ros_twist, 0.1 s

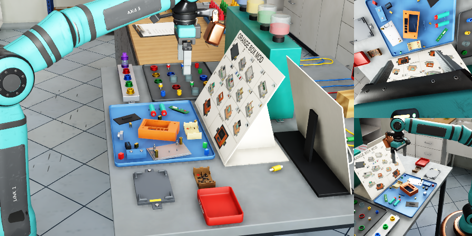R 551 298 241, 0 0 -100, 0 100 0, 110. Camera 354 -1066 756, 11 89 -45, 99 -12 1

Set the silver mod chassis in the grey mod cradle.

twist: {linear: {x: -0.005, y: 0.001, z: -0.005}, angular: {x: 0.00, y: 0.01, z: 0.00}}
gripper: {position: 0.083}
